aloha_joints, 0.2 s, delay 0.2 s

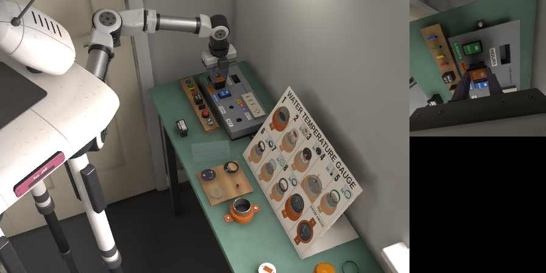R joints -39 107 105 86 72 77 -104, 812 -26 92, 0 0 -100, 87 -49 0, 33. Torso joints 612. Base. Camera -346 -982 1514, 49 44 -76, 64 -77 -3
[-0.676, 1.865, 1.836, 1.509, 1.254, 1.339, -1.819, 0.30, 0.612, 0.000, 0.000, 0.000]

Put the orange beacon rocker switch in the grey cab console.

[-0.675, 1.854, 1.847, 1.513, 1.266, 1.326, -1.823, 0.00, 0.612, 0.000, 0.000, 0.000]
